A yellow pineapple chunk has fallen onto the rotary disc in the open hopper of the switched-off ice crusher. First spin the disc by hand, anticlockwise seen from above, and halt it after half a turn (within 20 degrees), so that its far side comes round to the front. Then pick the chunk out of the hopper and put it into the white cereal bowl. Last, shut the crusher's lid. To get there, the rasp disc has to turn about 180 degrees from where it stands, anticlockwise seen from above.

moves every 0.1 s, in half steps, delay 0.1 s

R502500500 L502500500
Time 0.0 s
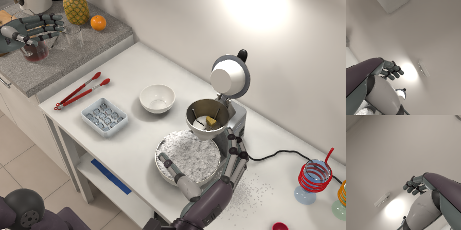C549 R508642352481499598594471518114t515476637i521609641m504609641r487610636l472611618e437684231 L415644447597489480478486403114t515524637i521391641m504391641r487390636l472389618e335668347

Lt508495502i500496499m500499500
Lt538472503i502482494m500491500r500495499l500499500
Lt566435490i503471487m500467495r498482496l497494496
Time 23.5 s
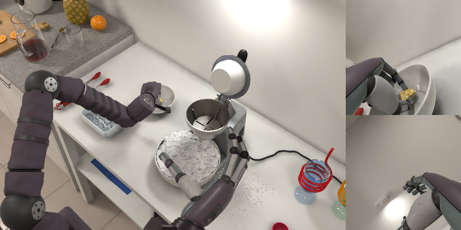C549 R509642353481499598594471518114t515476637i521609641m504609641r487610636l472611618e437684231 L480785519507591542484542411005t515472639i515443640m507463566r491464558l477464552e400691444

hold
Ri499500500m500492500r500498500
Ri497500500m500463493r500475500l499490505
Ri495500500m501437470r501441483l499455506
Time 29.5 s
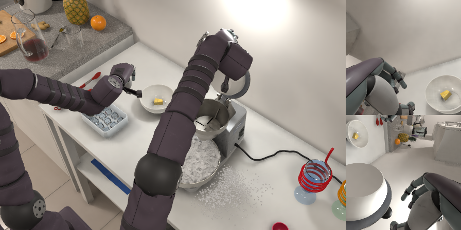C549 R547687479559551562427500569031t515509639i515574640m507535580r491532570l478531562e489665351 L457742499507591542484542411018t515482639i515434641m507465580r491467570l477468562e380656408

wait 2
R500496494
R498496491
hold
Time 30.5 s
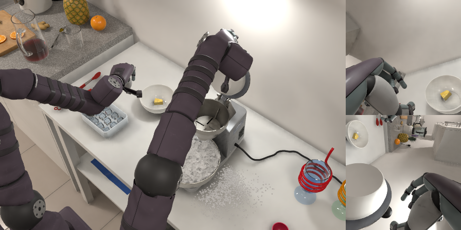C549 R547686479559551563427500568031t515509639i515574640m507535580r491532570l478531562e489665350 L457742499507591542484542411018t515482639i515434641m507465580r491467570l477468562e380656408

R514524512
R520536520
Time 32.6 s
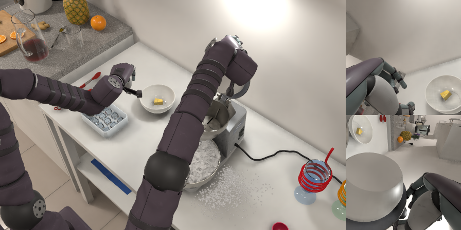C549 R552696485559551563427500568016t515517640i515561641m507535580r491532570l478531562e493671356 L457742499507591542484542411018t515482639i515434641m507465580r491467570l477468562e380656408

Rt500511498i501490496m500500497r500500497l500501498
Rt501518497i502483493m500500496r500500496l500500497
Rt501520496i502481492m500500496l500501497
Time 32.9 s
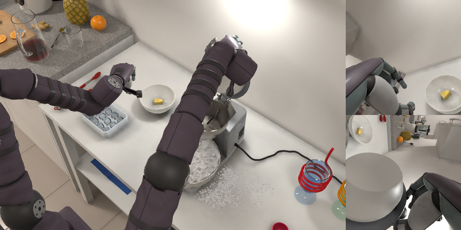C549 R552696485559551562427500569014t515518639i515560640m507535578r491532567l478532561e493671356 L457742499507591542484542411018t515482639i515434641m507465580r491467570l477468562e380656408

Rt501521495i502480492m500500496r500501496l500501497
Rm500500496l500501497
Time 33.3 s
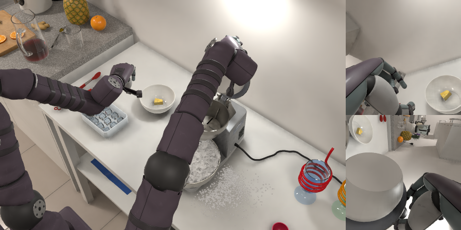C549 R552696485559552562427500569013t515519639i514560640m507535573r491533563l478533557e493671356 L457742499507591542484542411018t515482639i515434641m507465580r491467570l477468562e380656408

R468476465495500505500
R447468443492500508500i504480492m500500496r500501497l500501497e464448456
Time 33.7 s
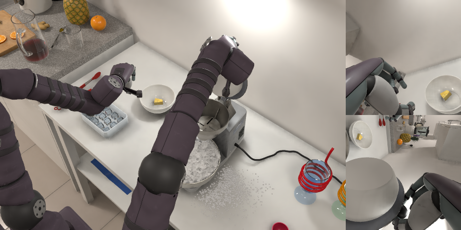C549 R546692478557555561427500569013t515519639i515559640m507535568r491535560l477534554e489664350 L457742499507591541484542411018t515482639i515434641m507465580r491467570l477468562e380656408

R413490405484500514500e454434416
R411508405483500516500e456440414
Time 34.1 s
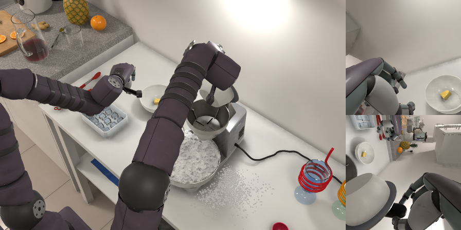C549 R532692463552564556427500569014t515519639i515559640m507537566r491535558l477535553e482654336 L457742499507591541484542411018t515482639i515434641m507465580r491467570l477468562e380656409

R421556414483500516500
R428572419484500514500
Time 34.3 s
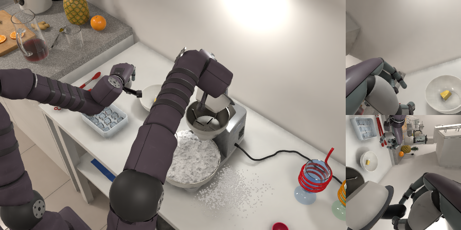C549 R525696456550568553427499569015t515519639i515559640m507538566r491536557l477536552e479650329 L457742499507591541484542411018t515482639i515434641m507465580r491467570l477468562e380656409

R434584427484500514500
R444596438484500514500
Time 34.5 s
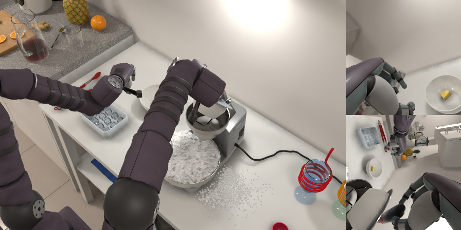C549 R520702450547572551427499569014t516519639i516559640m507538566r491536557l477536552e478649324 L457742499507591541484542411018t515482639i515434641m507465580r491467570l477468562e380656409

R454600447484500514500
R467592460486500513500
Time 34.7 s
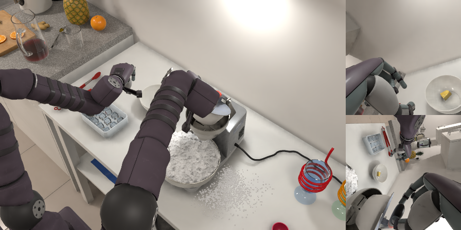C549 R515710445544576548427499569014t516519640i516559640m507538566r491536557l477536552e478648321 L457742499507591542484542411018t515482639i515434641m507465580r491467570l477468562e380656409

R476580471487500509500
R486564482490500508500
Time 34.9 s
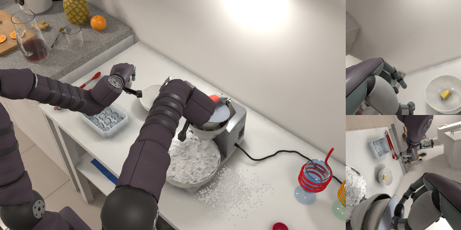C549 R513717443542579545427500569014t516519640i516559640m507538566r491536557l477536552e479648321 L457743499507591541484542411018t515482639i515434641m507465580r491467570l477468562e380656409

R491550487e500504515
R494538490495500505500e500504515
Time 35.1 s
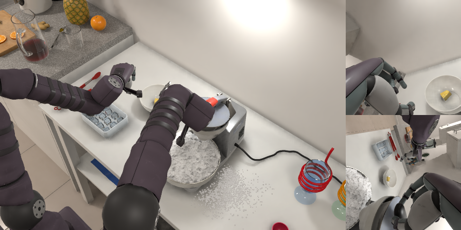C549 R512722442540581543427500569014t516519640i516559640m507538566r491536557l477536552e479648322 L457742499507591542484542411018t515482639i515434641m507465580r491467570l477468562e380656409

R498528493e501504513
R500516494e502504509
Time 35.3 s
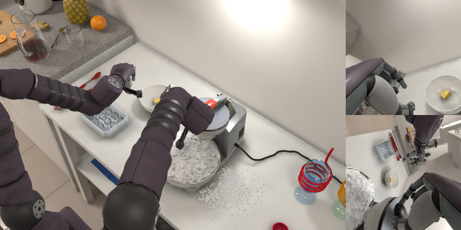C549 R512725441540582542427500569014t516519640i516559640m507538566r491536557l477536552e479648322 L457742499507591542484542411018t515482639i515434641m507465580r491467570l477468562e380656409

Rt499518496i501483494e500502506
Rt500520496i502481493
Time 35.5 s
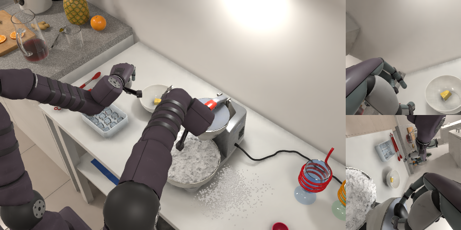C549 R511726441539582542427500568014t516519640i515559640m507538566r491536557l477536552e479649323 L457742499507591542484542411018t515482639i515434641m507465580r491467570l477468562e380656409

hold
hold
Rt500515497i502485495 Lt500506500i500494500
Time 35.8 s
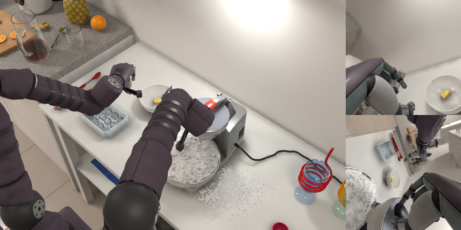C549 R512726441539582542427500568014t516520640i516560640m507538566r491536557l477536552e479649323 L457742499507591542484542411018t515482639i515434641m507465580r491467570l478468562e380656409

R499496496t500505499i500495498 Lt500518500i500482500
Rt500499500i500501500 Lt500528500i500471500
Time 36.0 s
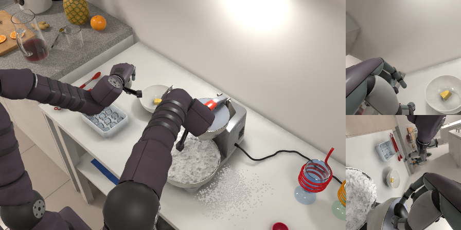C549 R512726441539582542427500568014t516519640i516560641m507538566r491536557l477536552e479649323 L457742499507591542484542411028t515489640i515427641m507465580r491467570l477468562e380656409

R497492495t500497500i500503500 Lt500529500i500465500
R491478487t500495500i500504500 Lt500524498i500474499
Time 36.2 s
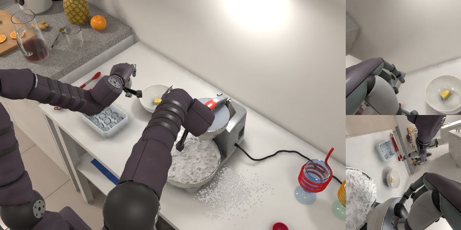C549 R512726441539582542427500569017t516518640i515562641m507538566r491536557l477536552e479649323 L457742499507591542484542411060t515509640i515405641m507465580r491467570l477468562e380656409

R483462479t499484499i500518499m500498506r500498505l501498504 Li500486499
R474444464t499474499i500529499m500497509r500498506l501496507 Lt500508498
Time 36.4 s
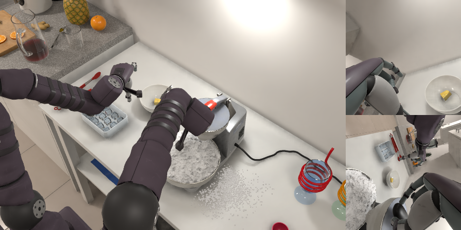C549 R511723440539582542427500569024t516513640i515567641m507537567r491536558l477535553e478648321 L457742499507591541484542411078t515521638i515392640m507465580r491467570l477468562e380656409

R471432453t499469500i500535500m500497509r500499508
R471422437t500474498i500530500m500500507r500499507l500499506
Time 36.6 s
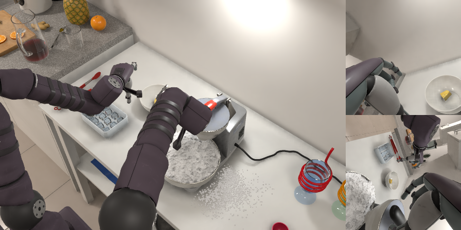C549 R508719437539582542427500568056t515492640i515591640m507535574r491534563l478532558e478647316 L457742499507591541484542411082t515525637i515391640m507465580r491467570l477468562e380656409

R469416426t500485498i500519500m500500505r500498506l500500504
R469414418t500492498m500500504r500498504l500500503
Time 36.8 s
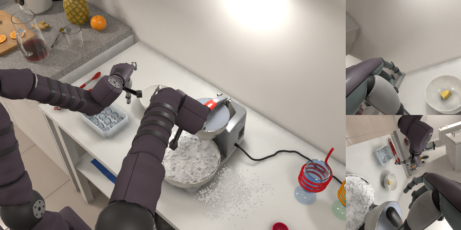C549 R506712432539582542427500568077t516479638i515607641m507535578r491533568l477532561e478646308 L457742499507591541484542411082t515525637i515391640m507465580r491467570l477468562e380656409

R471416418
R477430430
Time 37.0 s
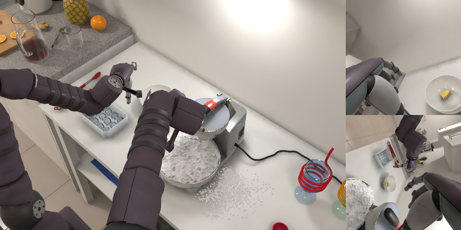C549 R504705425539582542427500568081t515476637i515609640m507535579r491532570l478532562e480646299 L457742499507591541484542411082t515525637i515391640m507465580r491467570l477468562e380656409

R483446446
R490466466
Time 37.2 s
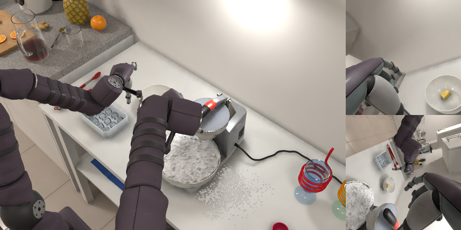C549 R502700420539582542427500568082t515475637i515609640m507535580r491532570l478532562e484647292 L457742499507591541484542411082t515525637i515391640m507465580r491467570l477468562e380656409

hold
hold
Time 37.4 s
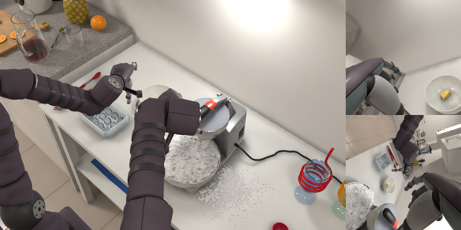C549 R502699419539582542427500568082t515475637i515609640m507535580r491532570l478532562e485647290 L457742499507591542484542411082t515525637i515391640m507465580r491467570l477468562e380656409

R497496495
hold
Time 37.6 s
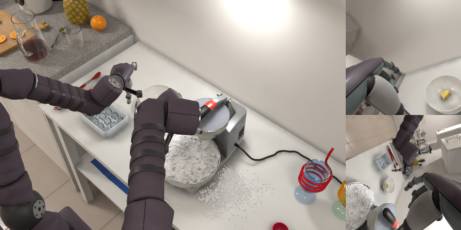C549 R502698418539582542427500569082t515475637i515609640m507535580r491532570l478532562e486648289 L457742499507591542484542411082t515525637i515391640m507465580r491467570l477468562e380656409

hold
hold
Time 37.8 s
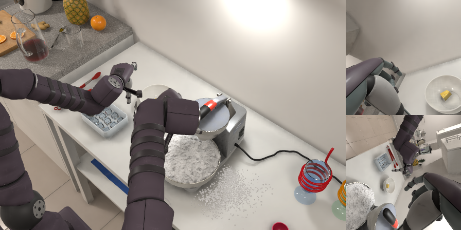C549 R502698418539582542427500569082t515475637i515609640m507535580r491532570l478532562e486648289 L457742499507591542484542411082t515525637i515391640m507465580r491467570l477468562e380656409

hold
hold
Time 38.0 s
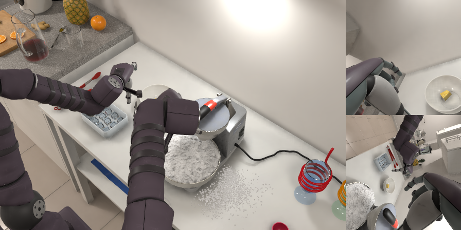C549 R502698418539582542427500569082t515475637i515609640m507535580r491532570l478532562e486648289 L457742499507591542484542411082t515525637i515391640m507465580r491467570l477468562e380656409

hold
hold
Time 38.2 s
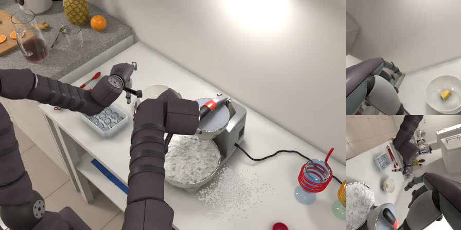C549 R502698418539582542427500569082t515475637i515609640m507535580r491532570l478532562e486648289 L457742499507591542484542411082t515525637i515391640m507465580r491467570l477468562e380656409

hold
hold
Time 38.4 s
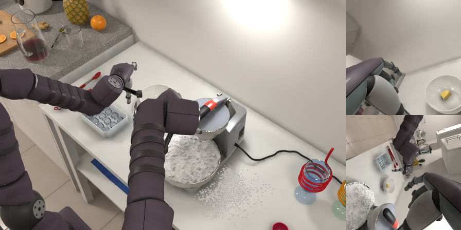C549 R502698418539582542427500569082t515475637i515609640m507535580r491532570l478532562e486648289 L457742499507591542484542411082t515525637i515391640m507465580r491467570l477468562e380656409

done
